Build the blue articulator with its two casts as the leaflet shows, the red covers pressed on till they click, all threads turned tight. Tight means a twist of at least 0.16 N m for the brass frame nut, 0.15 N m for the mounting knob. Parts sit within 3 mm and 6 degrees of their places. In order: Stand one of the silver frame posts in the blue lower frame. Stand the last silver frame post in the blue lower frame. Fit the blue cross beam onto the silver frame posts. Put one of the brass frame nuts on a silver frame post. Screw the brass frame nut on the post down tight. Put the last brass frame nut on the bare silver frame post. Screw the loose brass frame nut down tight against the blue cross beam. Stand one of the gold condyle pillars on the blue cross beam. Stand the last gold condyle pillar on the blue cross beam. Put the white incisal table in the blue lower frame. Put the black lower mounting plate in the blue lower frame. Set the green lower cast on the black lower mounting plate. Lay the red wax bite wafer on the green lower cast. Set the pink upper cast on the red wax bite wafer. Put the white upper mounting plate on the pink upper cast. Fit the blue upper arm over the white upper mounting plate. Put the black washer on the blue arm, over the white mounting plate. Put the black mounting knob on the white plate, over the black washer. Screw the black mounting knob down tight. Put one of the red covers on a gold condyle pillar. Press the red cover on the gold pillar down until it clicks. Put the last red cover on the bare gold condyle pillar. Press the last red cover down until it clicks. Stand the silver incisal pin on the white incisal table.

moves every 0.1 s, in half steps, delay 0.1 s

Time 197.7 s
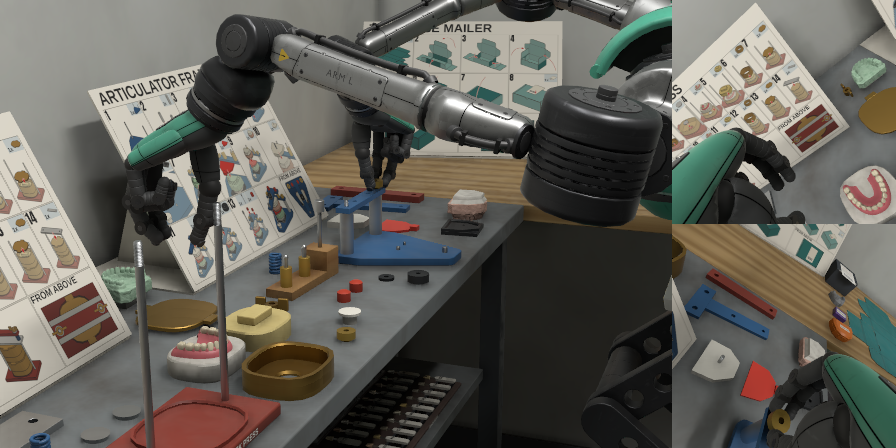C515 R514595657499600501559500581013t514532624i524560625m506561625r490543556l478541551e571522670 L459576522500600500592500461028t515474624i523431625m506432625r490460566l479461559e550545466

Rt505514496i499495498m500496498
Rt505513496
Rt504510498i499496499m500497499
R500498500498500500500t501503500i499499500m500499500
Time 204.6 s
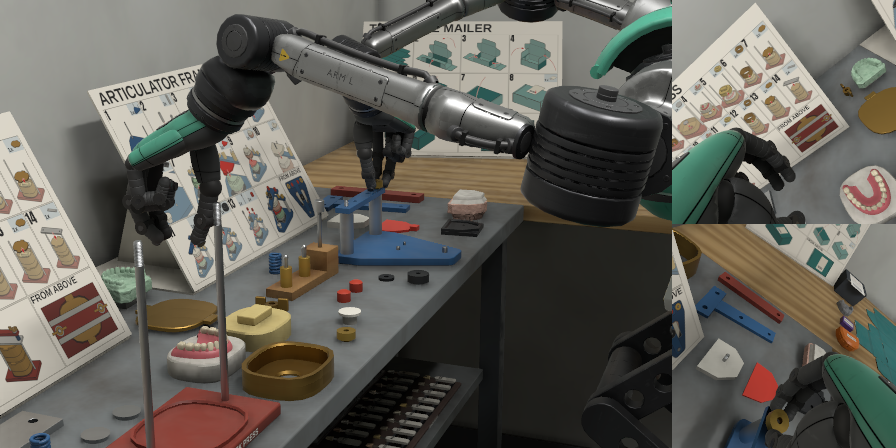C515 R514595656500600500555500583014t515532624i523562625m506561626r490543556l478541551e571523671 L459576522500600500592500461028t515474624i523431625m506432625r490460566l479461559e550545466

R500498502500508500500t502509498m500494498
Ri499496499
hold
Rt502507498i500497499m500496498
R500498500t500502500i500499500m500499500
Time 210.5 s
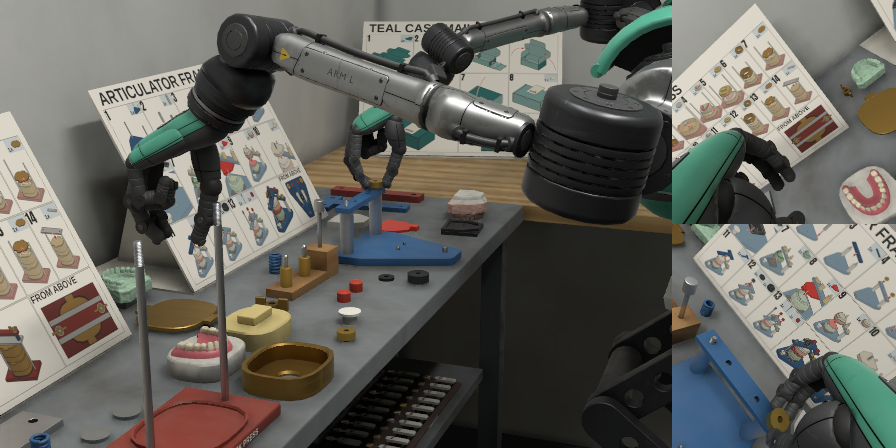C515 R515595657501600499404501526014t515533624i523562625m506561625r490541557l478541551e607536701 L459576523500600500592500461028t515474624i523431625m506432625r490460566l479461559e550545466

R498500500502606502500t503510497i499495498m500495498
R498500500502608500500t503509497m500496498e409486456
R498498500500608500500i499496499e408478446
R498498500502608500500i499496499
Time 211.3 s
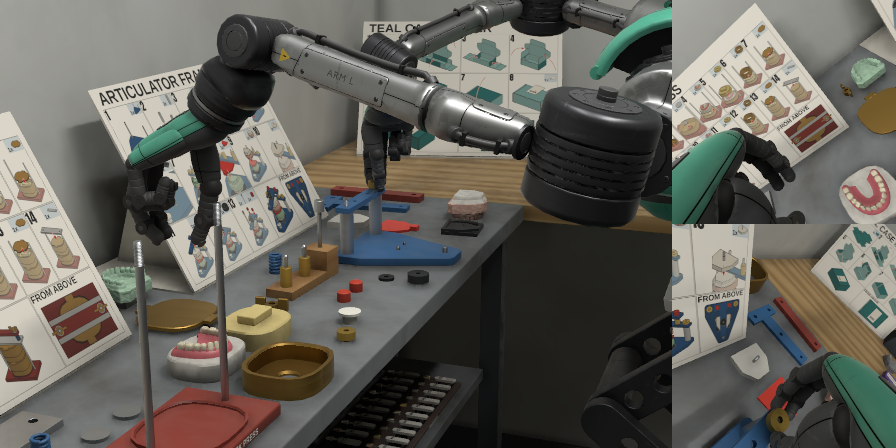C515 R515595656500600499522501598013t508533623i524562624m506560624r490543556l478542551e576527679 L459576523500600500592500461028t515474624i523431625m506432625r490460566l479461559e550545466

R496496502502582500500t514516495m500495498e463466441
R494496503502556500500t516514496m500497499
R496496506500528500500t509507499i499495499m500501501
Rt507508498i499493498
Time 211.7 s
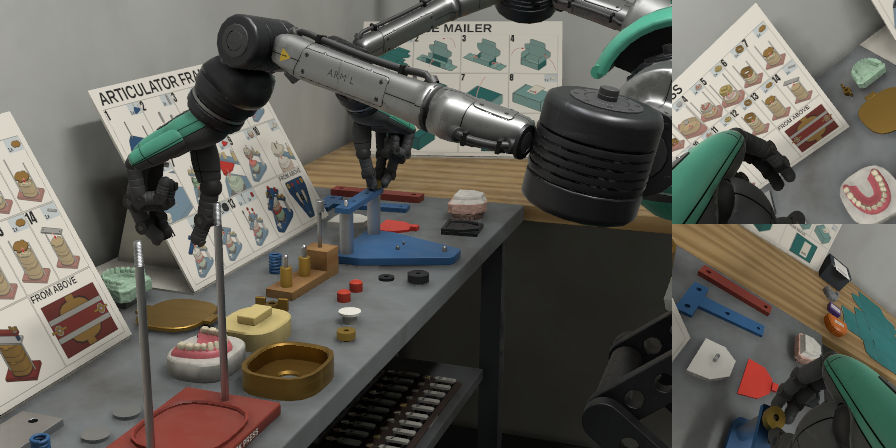C515 R514595656500600500560500580012t514534624i523564625m506557624r490543556l478542551e571523671 L459576522500600500592500461028t515474624i523431625m506432625r490460566l479461559e550545466

R499498506i499491498
Ri499493498
Rt504506499i500496499
R498498504t501502500i500499500
R500496504t500499500i500501500
R500496504500498500500i500502500m500501500
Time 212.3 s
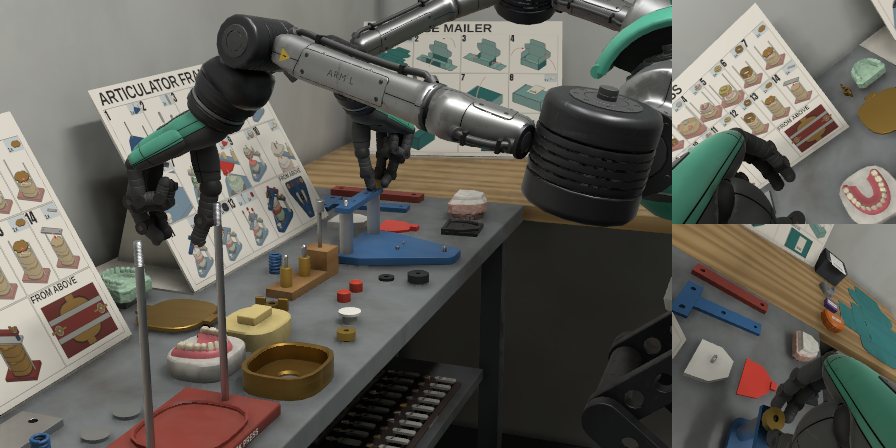C515 R514595656500600500561500579014t514532624i523564626m506558624r490543556l478542551e571523671 L459576522500600500592500461028t515474624i523431625m506432625r490460566l479461559e550545466

R500498502500496500500t501499500i500503500m500502500
R500498500502490500500t501499500i500503500m500503500
R500498500502478498500t501495500i500505500m500508500r500499502l500499501
R500500502500444498500t501494500i500503500r500498504l500498504e519476512
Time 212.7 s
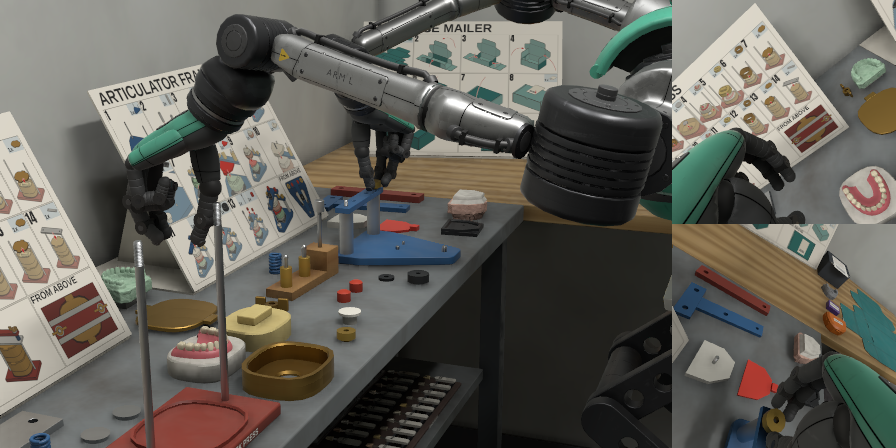C515 R514594656500600500557500582019t514530625i523567625m506561624r490543556l478542551e572523671 L459576523500600500592500461028t515474624i523431625m506432625r490460566l479461559e550545466

R500500502500410500500i500501500m500506501r500497505l501497504
R502500500500392500500t501498500r500499506l501499505
R502498500500390500500
R502500500500390498500m500501500r500500504l500500503e568484554
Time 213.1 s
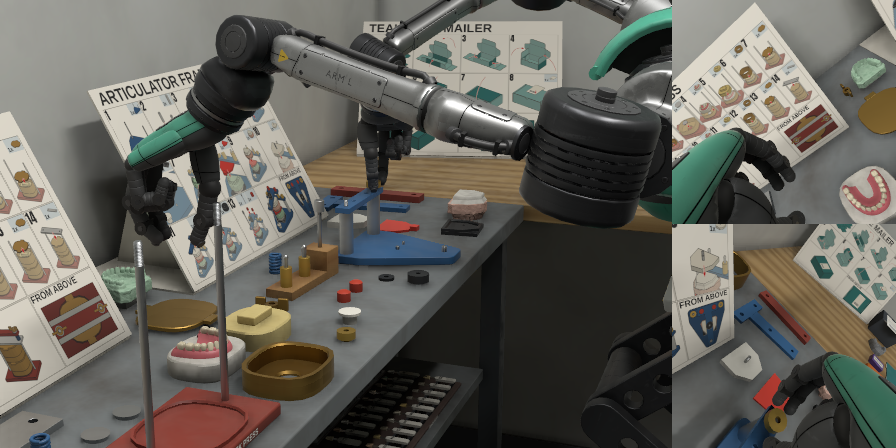C515 R514595657500600500496500600029t515524624i523569625m506568625r490540562l479539556e581518680 L459576522500600500592500461028t515474624i523431625m506432625r490460566l479461559e550545466

R502500500502390498500
R500498498500390500500r500500502l500500502e583504559
R502500500500390500500
R502498500500390500500r500500501e587544560
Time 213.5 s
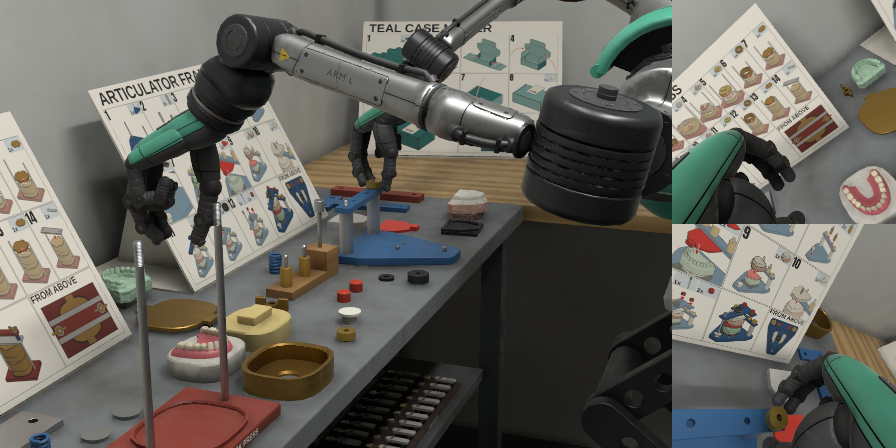C515 R514595656501600500426501567029t515524624i523568625m506569625r490540565l478539559e598518692 L459576522500600500592500461028t515474624i523431625m506432625r490460566l479461559e550545466

R502500502500394500500
R500500504498402500500
R498498502498410500500
R498498502498416500500
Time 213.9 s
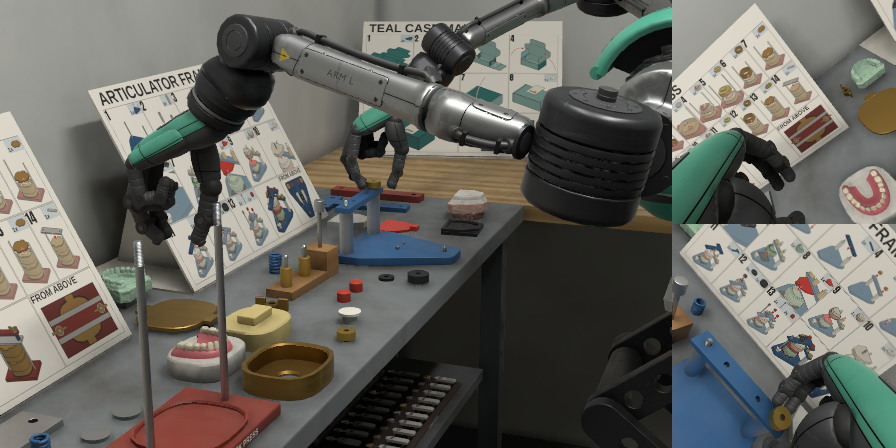C515 R515595656501600501400501499029t515524624i523569626m506569625r490540566l478539559e610526699 L459576523500600500592500461028t515474624i523431625m506432625r490460566l479461559e550545466

R498500502498420500500
R498500502498422500500e495552510 Le500498500
R498500502498416498500e477568506
R502500504498406498500
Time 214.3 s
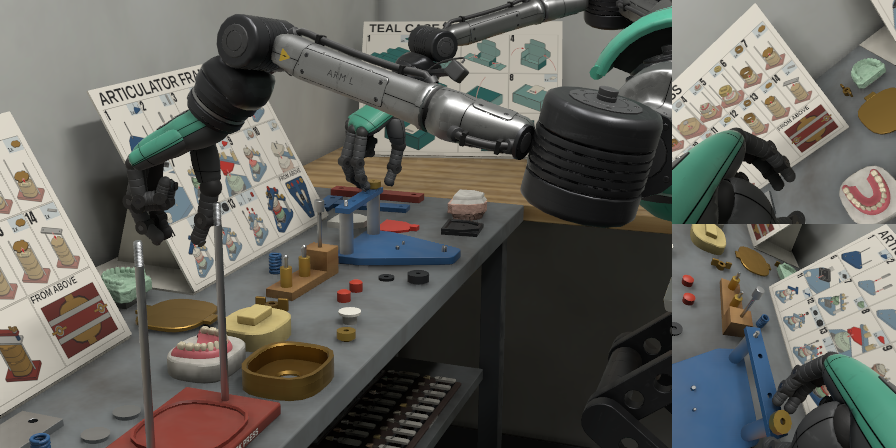C515 R514594656500600501417501445029t515524624i523569625m506569625r490540566l478539559e609536701 L459576522500600500592500461028t515474624i523431625m506432625r490460566l479461559e550545466

R500500500498398498500
R498500500498392498500
R498500498498390498500
R500500498500388498500e406510450
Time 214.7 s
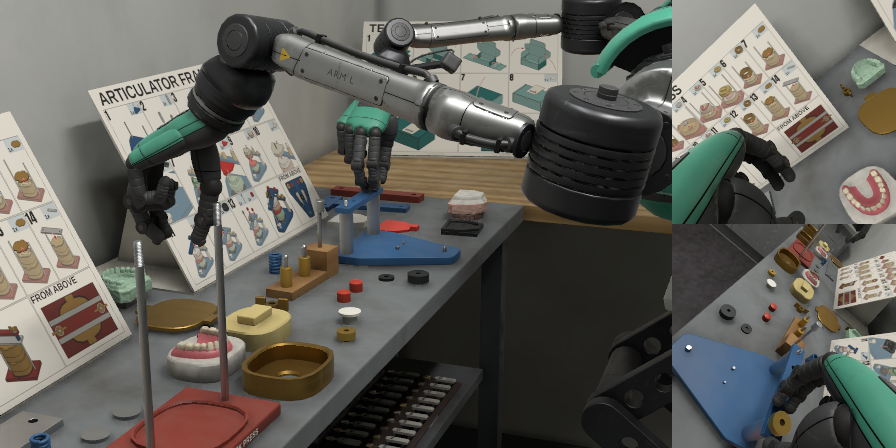C515 R514594657500600500476500403029t515524624i523569625m506569625r490540566l478539559e595543696 L459576523500600500592500461028t515474624i523431625m506432625r490460566l479461559e550545466

R500498498500404498500
R500498498500432498500
R502500500502462498500
R502500502502484498500
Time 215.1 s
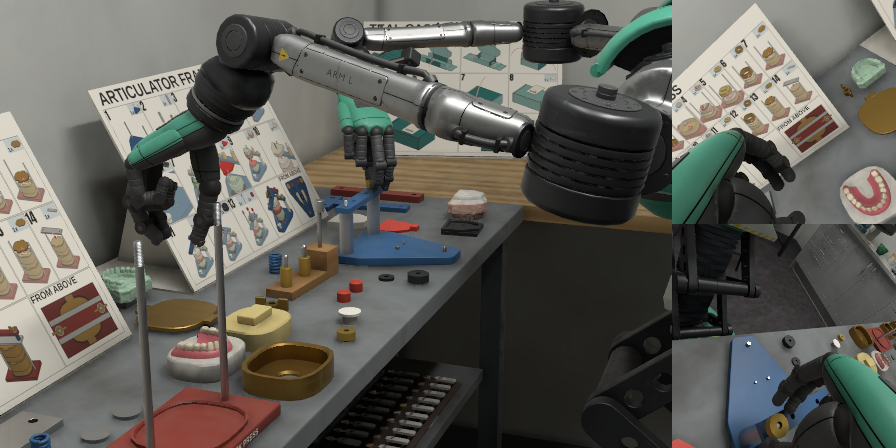C515 R514594656500600499534499406029t515524624i523569625m506569625r490540566l478539559e583543688 L459576522500600500592500461028t515474624i523431625m506432625r490460566l479461559e550545466

R500498502
hold
hold
Rt500506500i500495500m500495500
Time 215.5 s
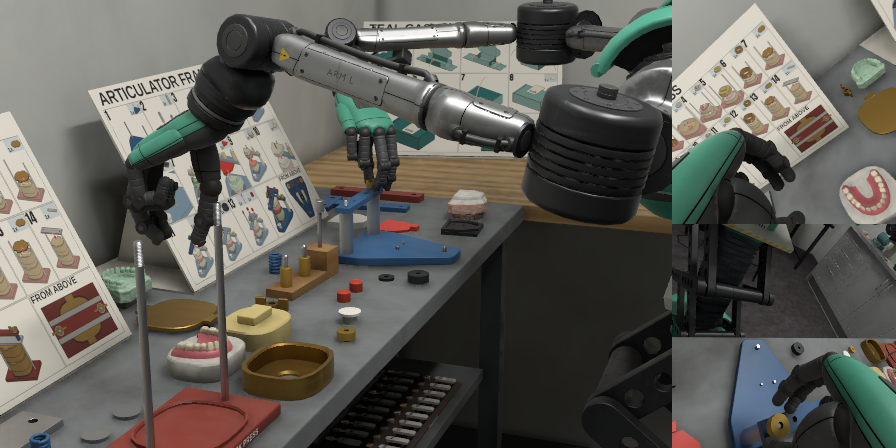C515 R514594657500600500538500407029t515524624i523569625m506569625r490540566l478539559e582543688 L459576523500600500592500461028t515474624i523431625m506432625r490460566l479461559e550545466

R498500500
R496500502i500495500m500495500
Rt500501500m500498500
R498500500500502500500t500507498i500497499m500498499r500500499
